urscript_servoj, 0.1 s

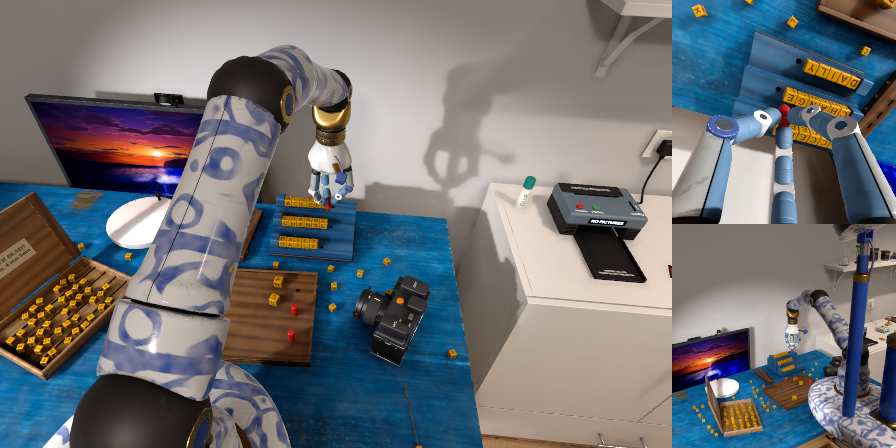R joints 8 55 -6 63 5 63 -93, 644 -116 143, -2 0 -100, 20 98 0, 8, tips 0 -12 146, 11 6 146, -10 6 146. Torso joints 589. Base. Camera -78 -167 731, 73 3 -68, 7 -100 3
servoj([0.1458, 0.9603, -0.1000, 1.0969, 0.0926, 1.1050, -1.6200])
rq_move(240)
set_thumb([0.000, -0.012, 0.146])
set_index([0.011, 0.006, 0.146])
set_middle([-0.010, 0.006, 0.146])
set_torso([0.589])
set_base([0.000, 0.000, 0.0000])

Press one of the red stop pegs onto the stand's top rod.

servoj([0.1778, 1.1135, -0.0670, 0.7939, 0.0666, 1.2406, -1.7602])
rq_move(255)
set_thumb([0.000, -0.002, 0.141])
set_index([-0.002, -0.002, 0.138])
set_middle([0.004, -0.001, 0.138])
set_base([0.000, 0.000, -0.0001])
